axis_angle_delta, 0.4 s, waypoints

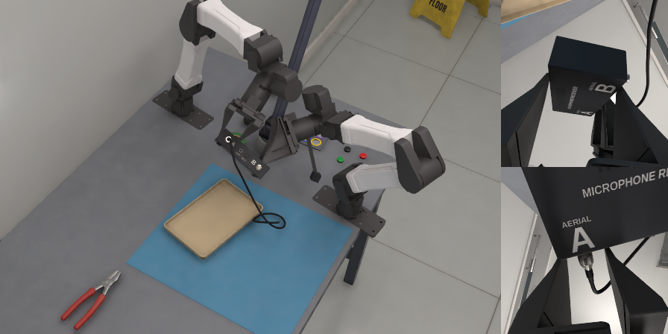R 244 21 223, 82 0 -58, -27 88 -38, 42. L 182 94 146, 82 -53 -21, 50 48 72, 74. Camera 1170 733 1395, -56 -38 -74, -62 79 6

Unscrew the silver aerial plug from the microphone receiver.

right position: 0.0 0.0 0.0; gripper: 1.1
left position: 0.0 0.0 0.0; rotation: 0.68 0.21 -0.71 0.8; gripper: 6.9
